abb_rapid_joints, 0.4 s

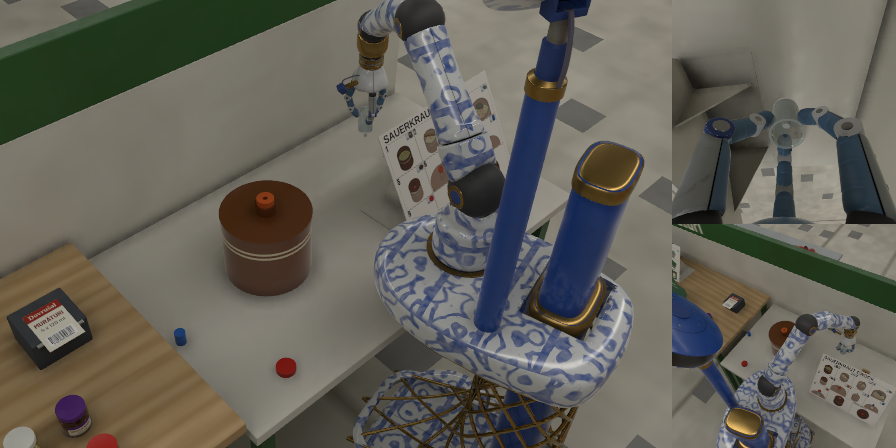R joints 25 39 -15 89 12 53 3, 480 -305 226, 1 -1 -100, 67 -74 1, 29, tips 0 -21 146, 23 14 146, -17 11 145. Torso joints 583. Base. Camera -305 1113 1381, 38 -62 -69, -84 -54 2
MoveAbsJ [25.5,39.1,-15.2,89.3,12.2,52.5,3.0], vmax, fine, tool0;
g_MoveTo 29.4;
Set_thumb [0.0,-21.4,145.7];
Set_index [23.0,13.5,146.4];
Set_middle [-16.8,10.7,145.2];
Set_torso [582.7];
Set_base [0.0,0.0,0.0];

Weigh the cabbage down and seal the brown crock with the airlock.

MoveAbsJ [14.7,30.7,-15.6,98.5,10.3,51.9,13.3], vmax, fine, tool0;
g_MoveTo 26.0;
Set_thumb [0.0,14.0,122.1];
Set_index [-20.2,-14.5,108.4];
Set_middle [21.8,-10.7,111.3];
Set_base [0.1,0.0,0.0];
